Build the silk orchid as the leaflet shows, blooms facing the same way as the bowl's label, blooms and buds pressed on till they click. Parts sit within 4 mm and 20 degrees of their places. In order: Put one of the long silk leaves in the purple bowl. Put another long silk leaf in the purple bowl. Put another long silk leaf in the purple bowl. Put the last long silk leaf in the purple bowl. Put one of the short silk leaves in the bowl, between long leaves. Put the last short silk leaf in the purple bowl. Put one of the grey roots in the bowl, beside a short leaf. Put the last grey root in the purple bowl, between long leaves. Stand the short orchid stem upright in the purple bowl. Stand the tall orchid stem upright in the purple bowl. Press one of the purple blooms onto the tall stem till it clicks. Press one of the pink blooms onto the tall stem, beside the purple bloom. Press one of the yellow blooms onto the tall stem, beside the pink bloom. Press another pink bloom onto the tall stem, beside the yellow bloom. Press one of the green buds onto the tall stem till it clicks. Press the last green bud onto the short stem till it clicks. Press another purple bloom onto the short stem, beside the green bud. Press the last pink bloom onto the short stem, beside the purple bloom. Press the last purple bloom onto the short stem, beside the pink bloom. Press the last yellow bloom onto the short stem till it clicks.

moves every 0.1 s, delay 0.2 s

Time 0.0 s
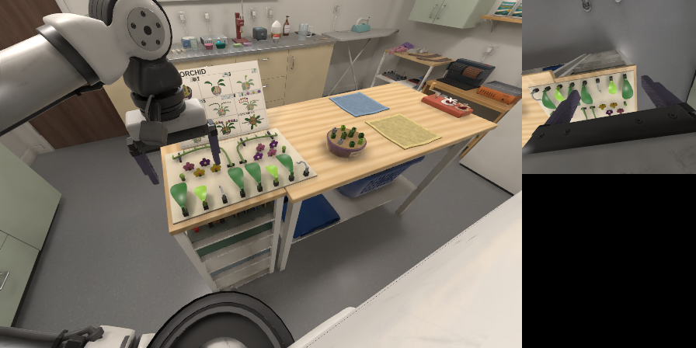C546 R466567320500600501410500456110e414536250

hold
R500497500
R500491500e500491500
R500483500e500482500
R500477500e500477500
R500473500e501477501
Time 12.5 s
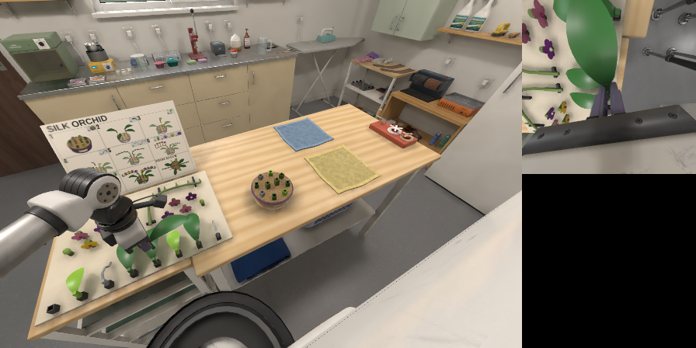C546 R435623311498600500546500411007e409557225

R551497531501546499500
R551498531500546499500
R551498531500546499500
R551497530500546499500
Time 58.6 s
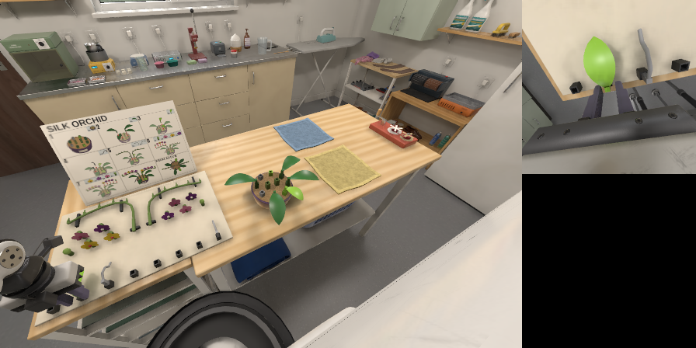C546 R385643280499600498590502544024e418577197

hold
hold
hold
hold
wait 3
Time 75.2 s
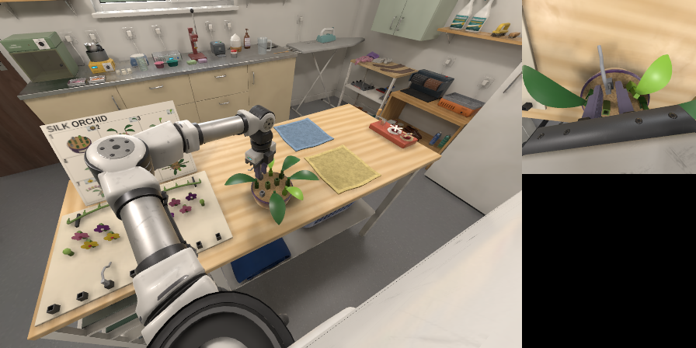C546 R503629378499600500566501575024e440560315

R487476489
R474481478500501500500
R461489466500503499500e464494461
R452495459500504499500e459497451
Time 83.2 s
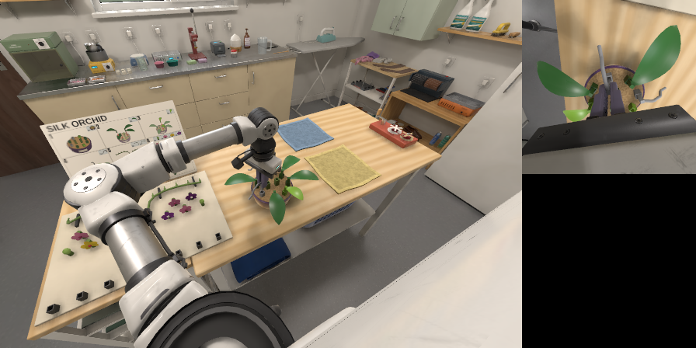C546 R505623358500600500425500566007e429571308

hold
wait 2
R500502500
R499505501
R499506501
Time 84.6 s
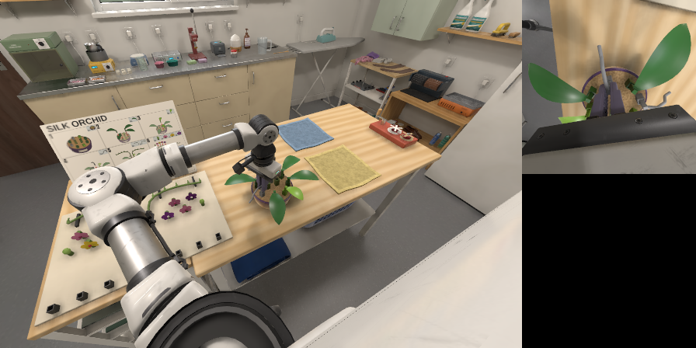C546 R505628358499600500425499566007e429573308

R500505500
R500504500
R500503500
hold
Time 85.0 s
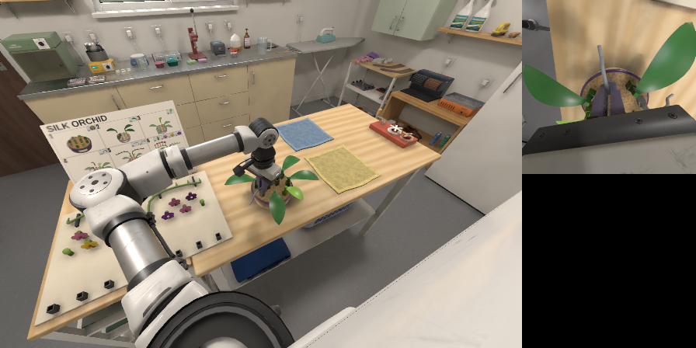C546 R505631358499600500425499566007e429574308

hold
R500501500500500500517
hold
hold
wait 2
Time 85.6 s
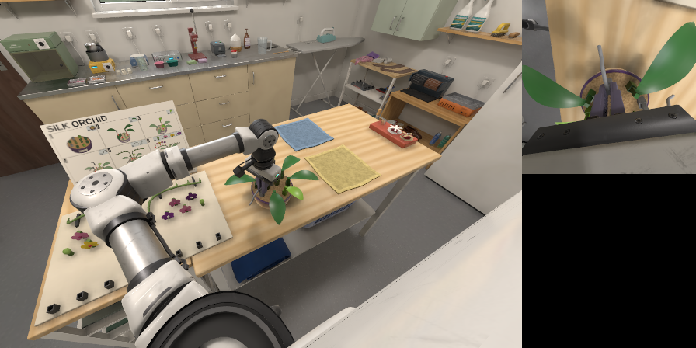C546 R505631358499600500425499566023e429575308

hold
R500497500
R500488500
R497479500
R487476499500497500500
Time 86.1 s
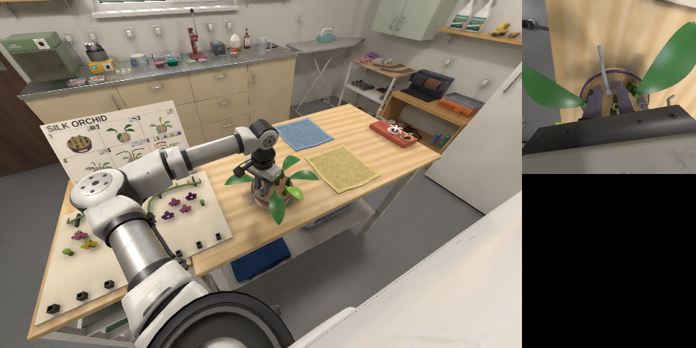C546 R505630358499600500425499566024e429574308

R476478498501492499500e486493483
R466486497502482499500e480498475
R463494497503473498500
R468498498503469498500
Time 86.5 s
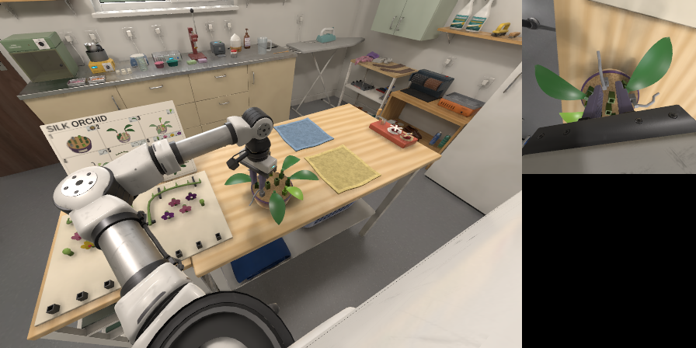C546 R497620358500600502419499559024e423570301

R474499498503469499500
R477500499504468500500
R478500499504468500500
R478500498504468500500
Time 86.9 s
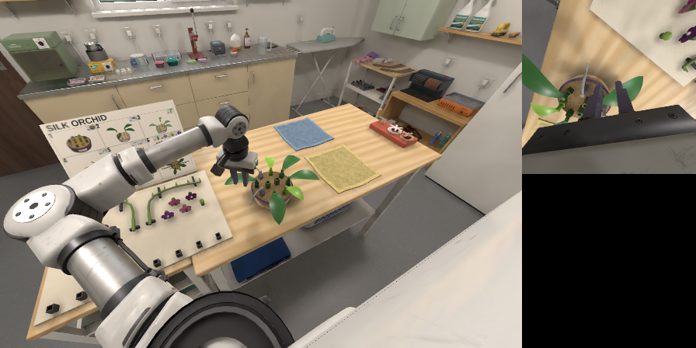C546 R484619357501600507402500517024e416569291

R478501499504468501500e491500484
R478502499504469501500
R478503499504469502500
R477503498503468502500
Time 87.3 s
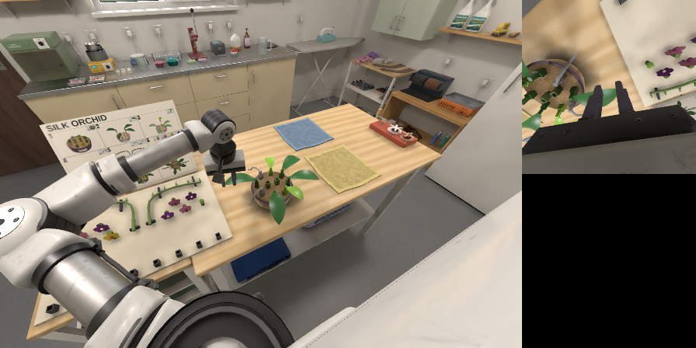C546 R473620357495599513407500464024e413569284

R477503497503468502500
R477503498503468503500
R477504497503468504500
R477504497502468504500
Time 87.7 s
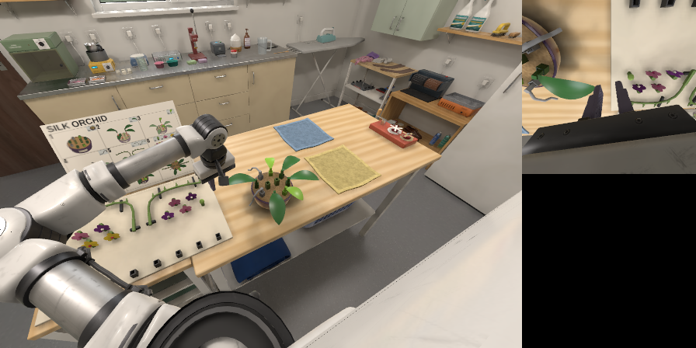C546 R463621356485598514434500425024e412567280

R477504497502469504500e500498499
R478505496501469504500e500502501
R478505496501468504500
R478504496500468505500
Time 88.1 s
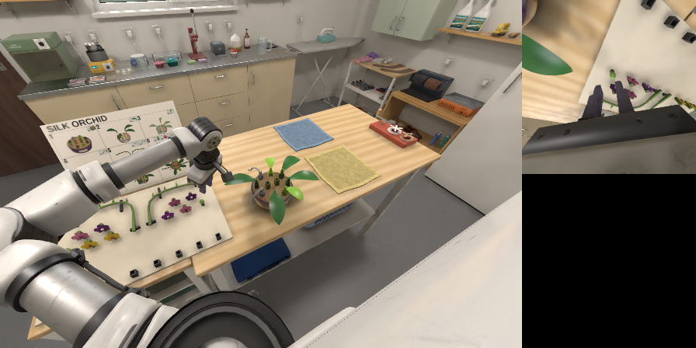C546 R454623355476597508470501405024e411566279

R478504495499468505500e504482503
R478505495499468505500e505481504
R478504495499468505500e505486505
R480505495499469504500e506485506
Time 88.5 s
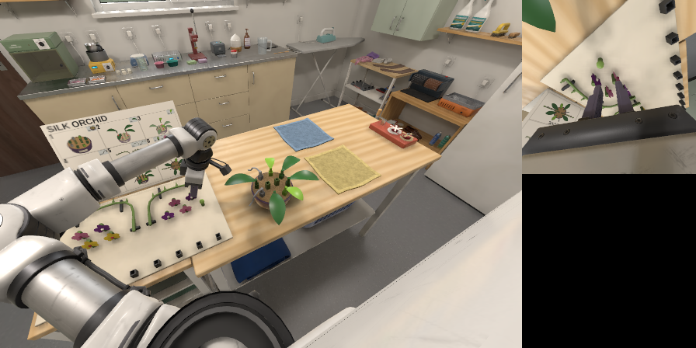C546 R445625353469595495518500402024e413561281

R480504495498469504500e505488505
R480504495497468504500
R480504495497468503500
R481505495497469503500e505492506
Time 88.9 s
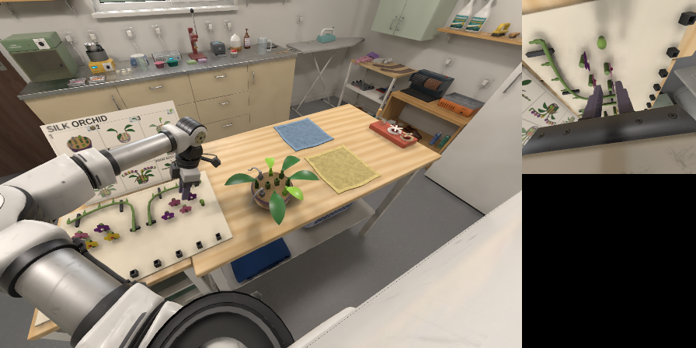C546 R436627351470593477561501421024e415557284

R481504495497469503500e505492506
R482503496496469503500e502502505
R482505496496468501500e500508504
R482505496496468501500e502502505
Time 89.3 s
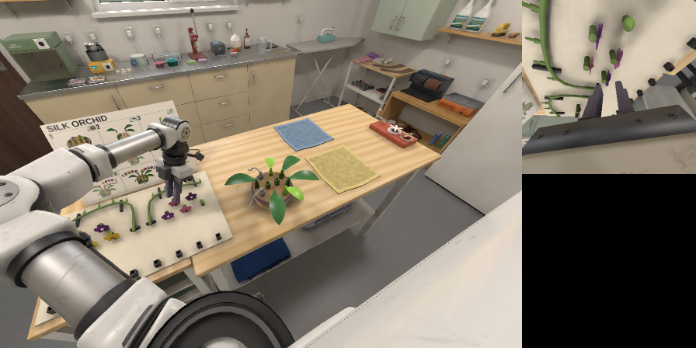C546 R427629349481590461591501458024e416556286

R482504496496469501500e502501505
R480504497496469501500e500506504
R475507497496469500500e498512501
R467510496496472499500
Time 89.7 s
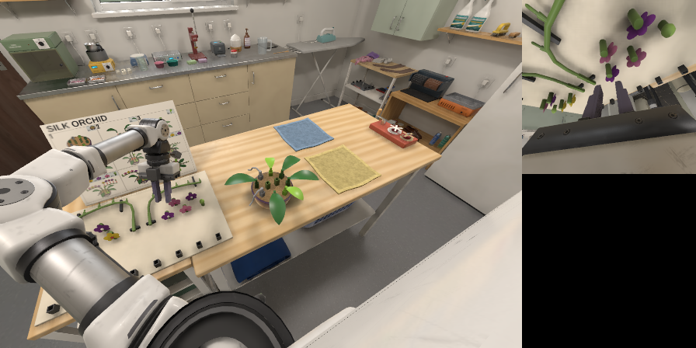C546 R418631347504587450599502510024e417558288

R464512496497477499500
R473516498498486500500
R485516499
R494510500
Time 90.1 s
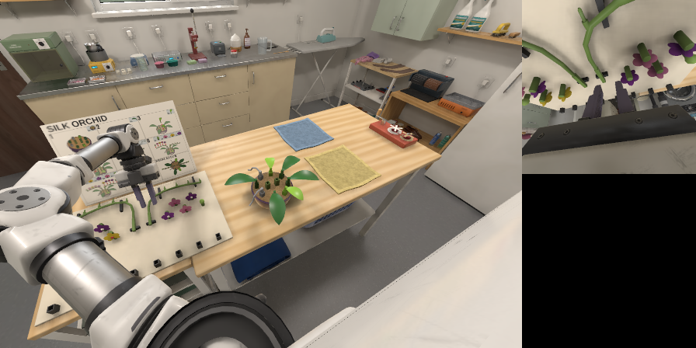C546 R405636345522584451590501543024e416566289

hold
R500500500501500500500
hold
hold
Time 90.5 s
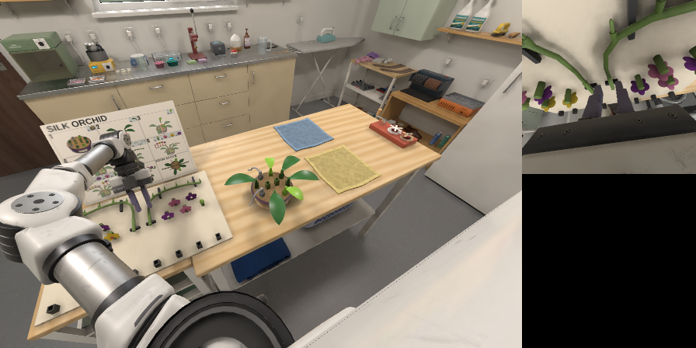C546 R403639345522584451590502543024e416568290

hold
hold
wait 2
R502507500
R503514500
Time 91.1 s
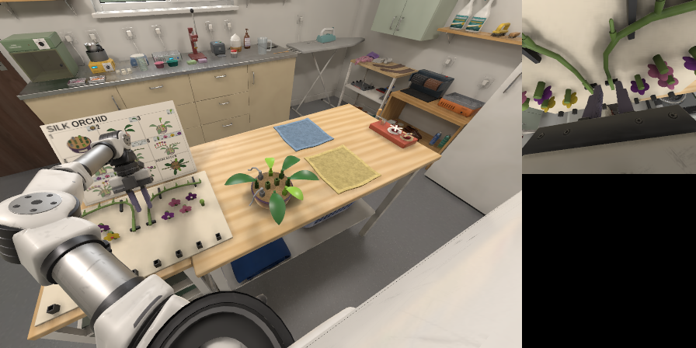C546 R403639345522584451590501543024e416568290

R502517500
R500516500
R500510500
hold
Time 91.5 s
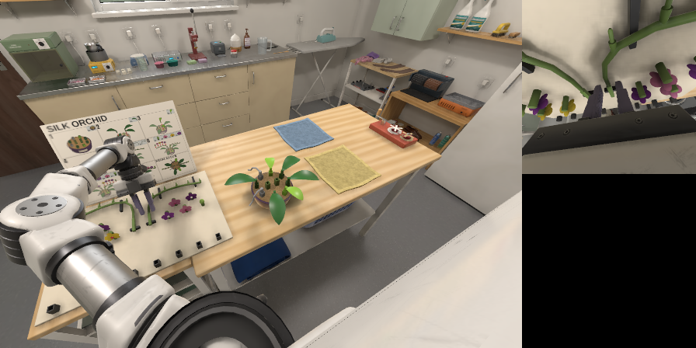C546 R404646345522584451590501543024e416571290

hold
R500500500500500500476
hold
hold
hold
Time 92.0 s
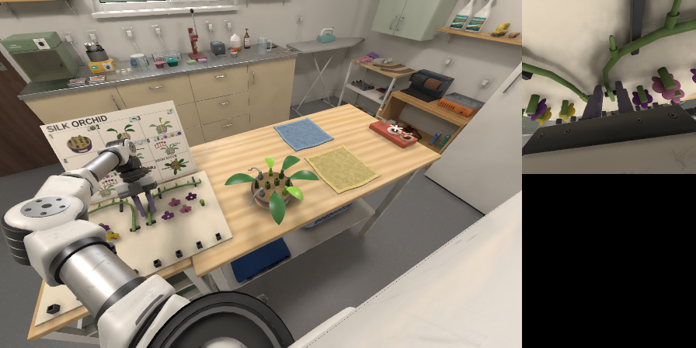C546 R404646345522584451590501543014e416572290

hold
hold
R500499500
R500492500
R502484500
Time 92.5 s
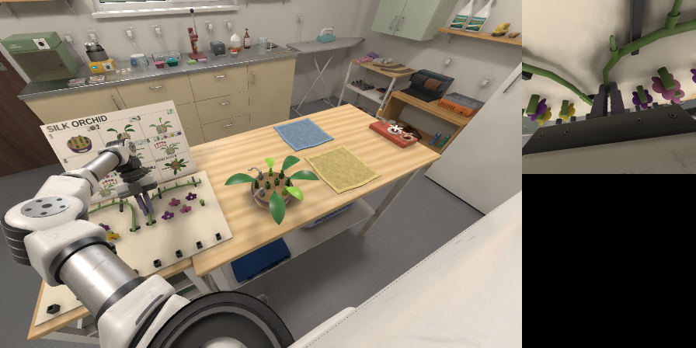C546 R404646345522584451590502543007e416572290

R513476502501500500500
R528473505503500501500
R544473509508500504500
R555475512513500506500
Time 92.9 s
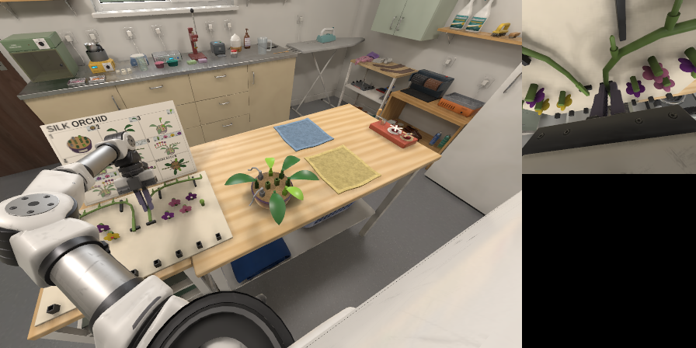C546 R412636347520587454590502543007e415565288

R560475514519500509500
R561476515524500511500e497471473
R561476515526500512500e495484474
R560475516527500512500e497491483
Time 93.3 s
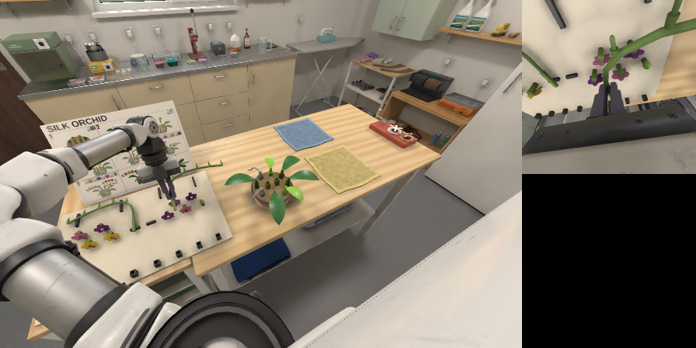C546 R438625353506598482590502543007e414551278

R560474517528500512500e499496493
R560474517527501513500e501503506
R560475517527501513500e507502520
R559476518528500513500e512503532
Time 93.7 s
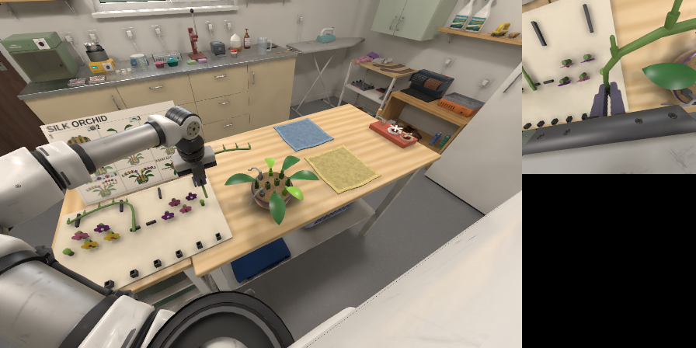C546 R461615359489598518590502543007e414549275

R561482518528500513500e521498544
R563489517528500514500e531504558
R563497516527500514500e545505567
R563503516525500512500
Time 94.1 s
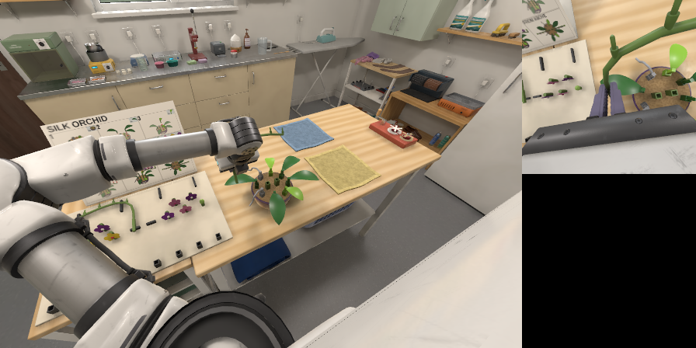C545 R487607366472578556590501544007e423549294

R560507514519501508500
R553510510512501505500e559500545
R535514506e542501528
R517515503501500501500
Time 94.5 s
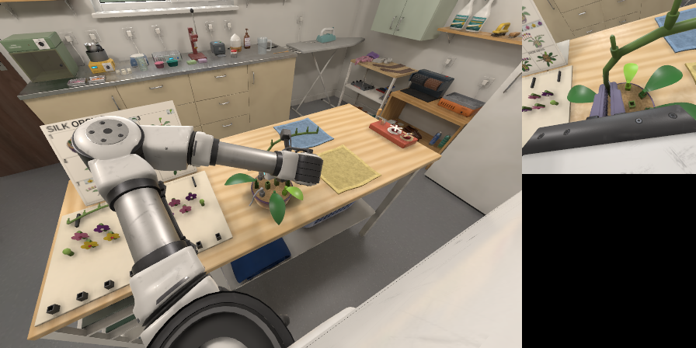C546 R513610371464555575590500543007e448550318

R505510501
R501504500
hold
hold
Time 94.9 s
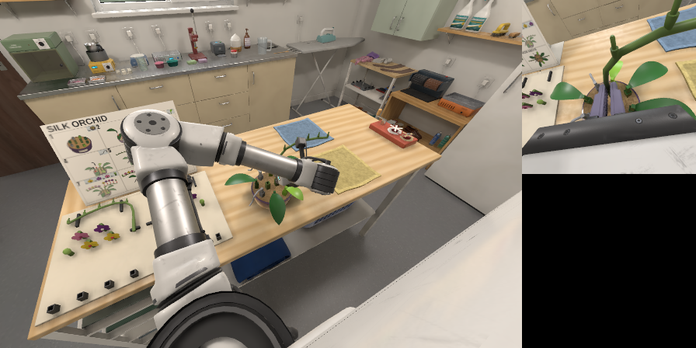C546 R518614372463554576590500543007e454552322

hold
R500502500501500499500
R501504500
R501506499
R501506500
R500505500
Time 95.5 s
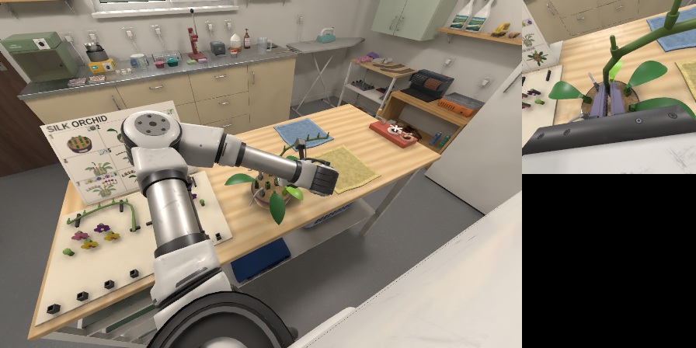C546 R518615372464554576590499543007e455553323

R500505500
R500505500
R500506500
R500506500
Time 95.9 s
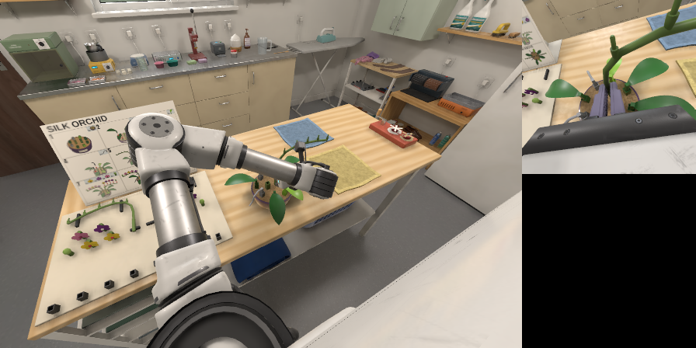C546 R518618372464553576590499543007e455554323

R500505500
R500505500
R500505500
R500505500
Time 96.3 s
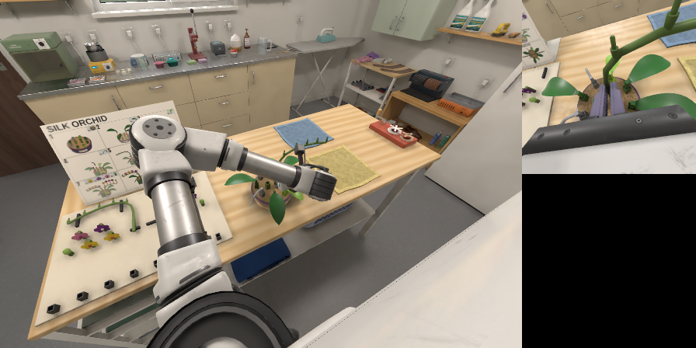C546 R518620372464554576590499543007e455556324

R500505500
R500505499
R500505499
R500505500
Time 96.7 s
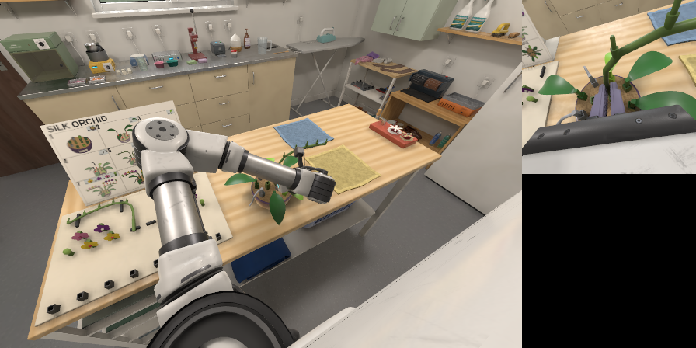C546 R518622372464554576590499543007e456557324

hold
hold
R500500500500500500500
hold
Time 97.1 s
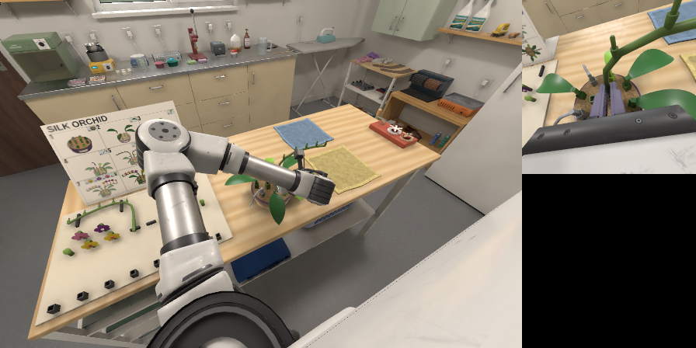C546 R518623372463553577590499543007e456558325

hold
hold
R500500500500500500517
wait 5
R501499498
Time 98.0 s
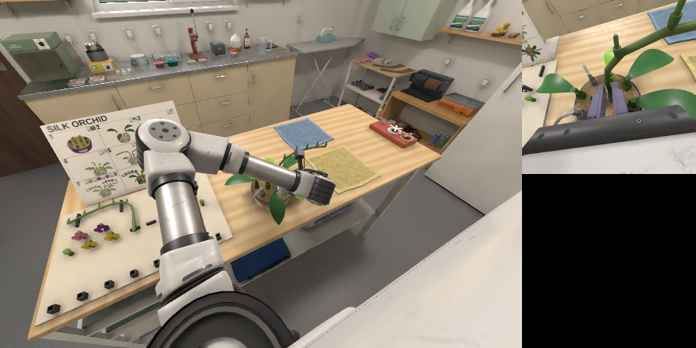C546 R518623372463553577590499543024e456558325

R504495491499500499500
R508489483
R512480476
R509476476e509482499
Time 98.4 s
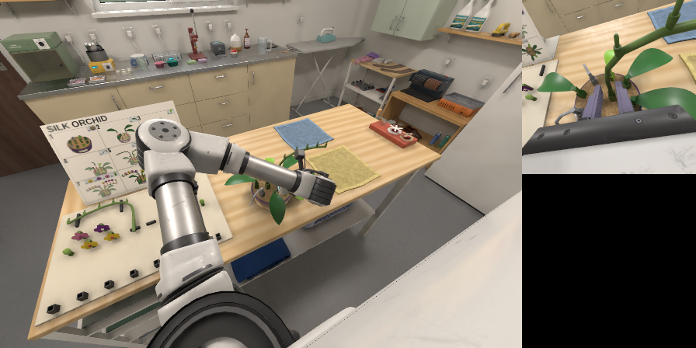C546 R520621368464554576590499543024e456557325

R496481484e497478492
R479491492499500500500
R459501495495500497500
R444509493489500495500
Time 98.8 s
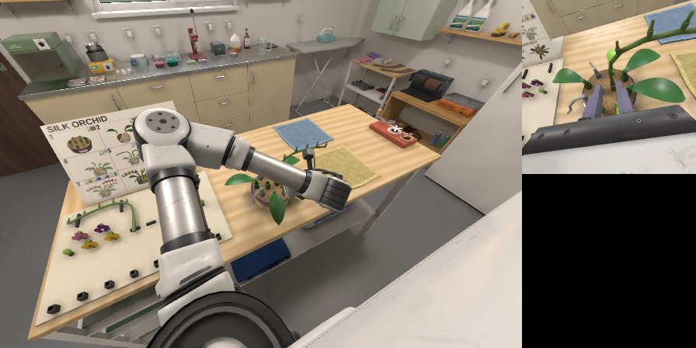C546 R518613361464554576590499543024e454550322

R437513490483500492500
R436515489479500489500
R437515488476500488500e442507424
R437514488475500487500e457507428
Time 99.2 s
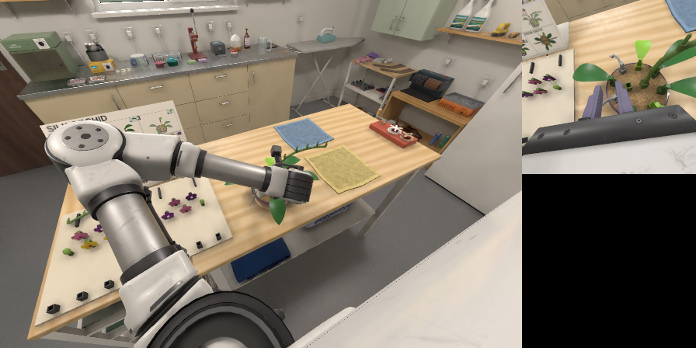C546 R492618357471574561590499543024e425551297

R437512488475500487500e469509437
R437512488475500487500e479513451
R437512488475500488500e486517467
R437512488475500488500
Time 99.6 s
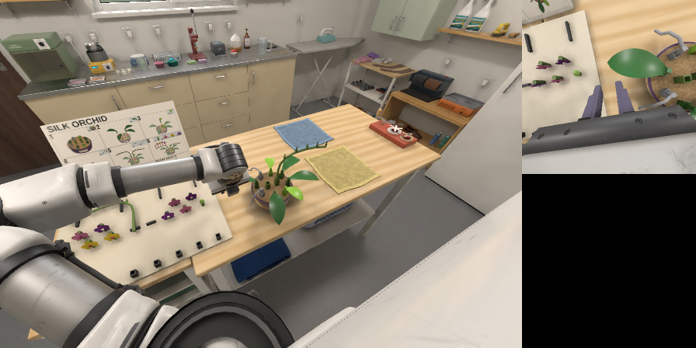C546 R464624352487595529590499544024e410555270

R437511487474500488500
R437510487474500488500e500506505
R436509487475501488500
R436508488475501488500
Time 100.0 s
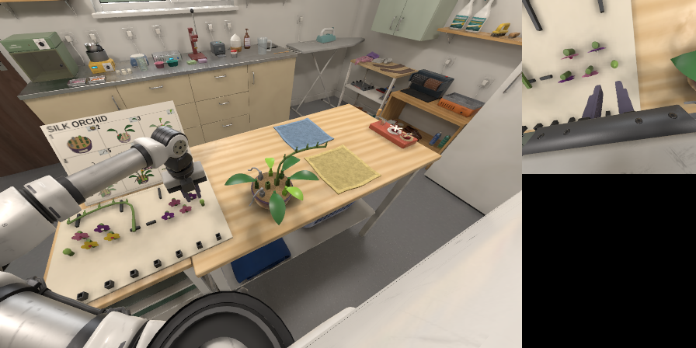C546 R440629348503600495590500544024e408561266

R436509488477501489500
R437509489480500491500e512504538
R439510491485500495500e515500538
R446509494492501498500e513506530
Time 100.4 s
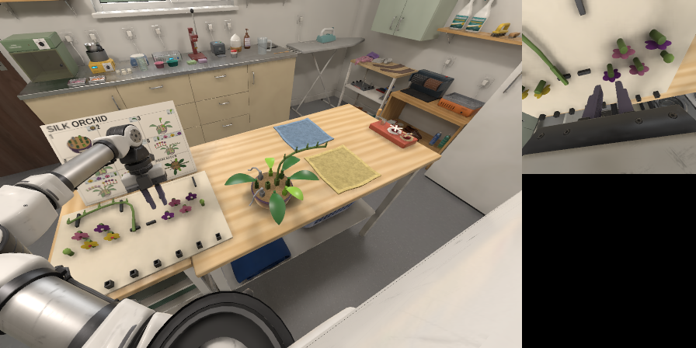C546 R409633342522588458590498544024e411566278

R465513496496501500500e507515519
R483514498e503513510
R494510500e502504505
Re501499503
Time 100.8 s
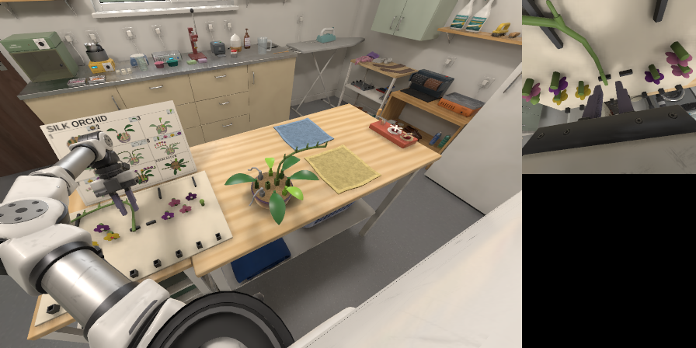C546 R393638340525584451589499545024e415570287

hold
hold
R500507500500501501500
R500514500501502501500
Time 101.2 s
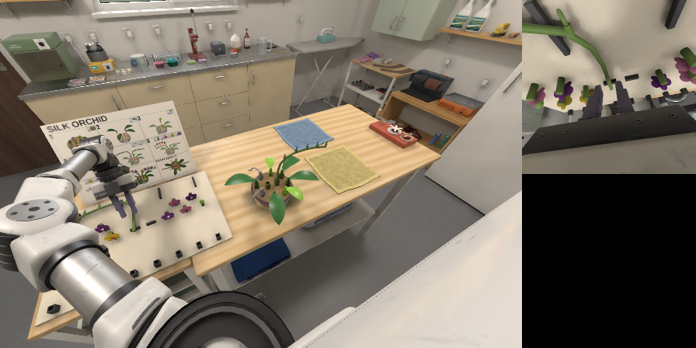C546 R393639340524584451590500544024e415570288

R500517500
R499515500
R500510500
hold
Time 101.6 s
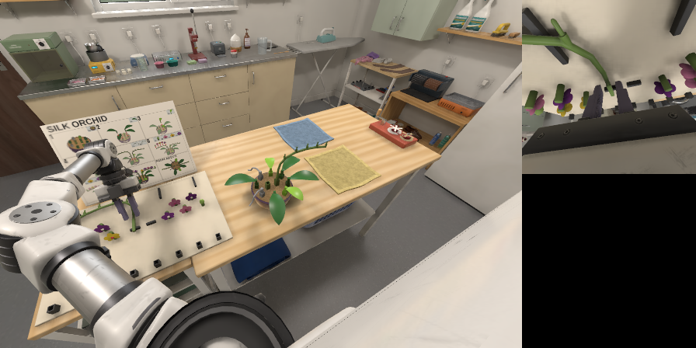C546 R393645340522585451591501542024e415573288

hold
hold
R500500500500500500476
hold
hold
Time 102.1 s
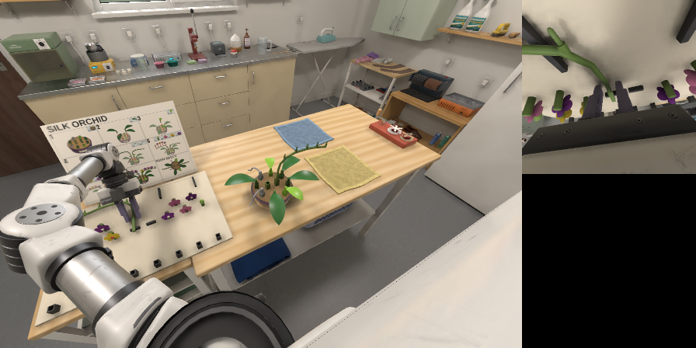C546 R393646340522585451591501542024e415574288

hold
hold
hold
hold
hold
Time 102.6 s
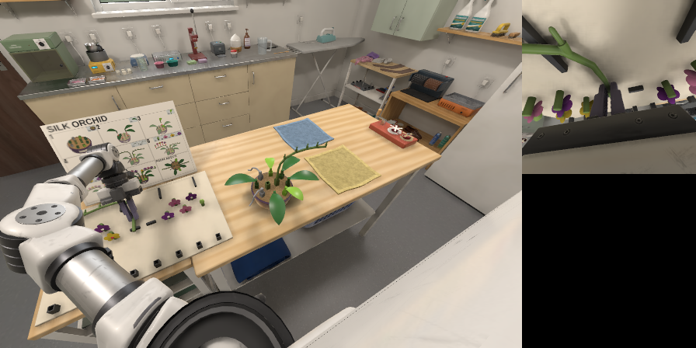C546 R393646340522585451591501542007e415574288

R500495500
R500488500
R507481501
R521475504501500501500
R537473508505500503500
R552476511511500505500
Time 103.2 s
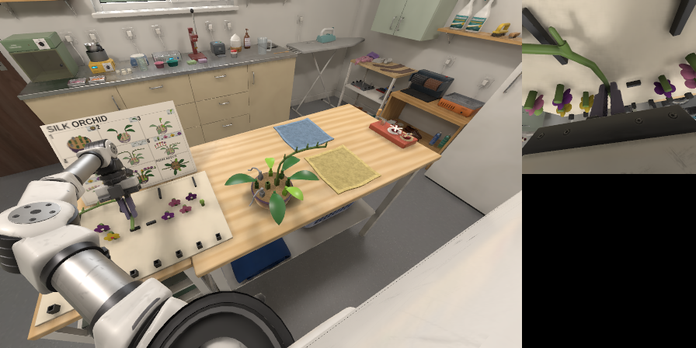C546 R395640340522585452590501543007e414568286

R560478513517499508500
R563478515522499510500
R563478516526499512500e498471467
R563478517527500512500e497486472
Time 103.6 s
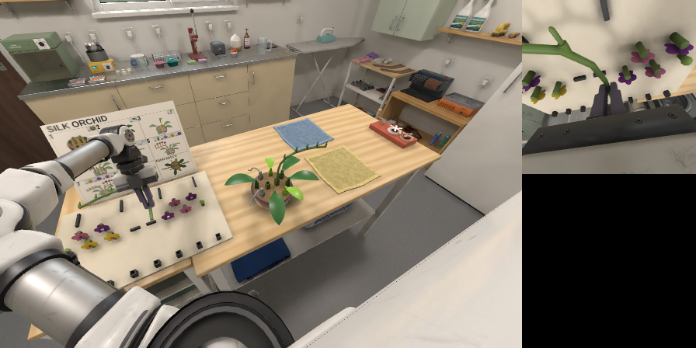C546 R417630345512594469590502543007e412553273

R563477518528500512500e496498481
R562476518528500513500e498502494
R561475518528500513500e501500506
R562475518527500513500e504503521
